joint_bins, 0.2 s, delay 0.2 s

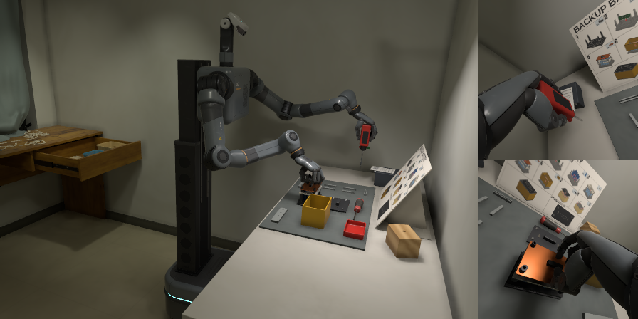R joints 10 24 -51 110 -15 -84 74, 491 -80 87, 6 1 -100, 96 -29 5, 7, tips 17 29 107, 25 63 109, 6 44 75, -13 40 67. L joints 36 41 -26 91 28 -77 40, 693 284 244, 2 2 -100, -99 -16 -2, 36, tips 13 -21 123, 26 -72 125, 6 -74 125, -14 -67 121. Torso joints 691. Base. Camera 654 -1564 613, -31 91 -28, 94 33 3

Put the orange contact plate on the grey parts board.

128 128 128 127 128 129 128 20 128 128 128 128 128 128 128 128 128 128 128 128 128 128 128 127 128 128 128 55 128 128 128 128 128 128 128 128 128 128 128 128 128 128 128 128
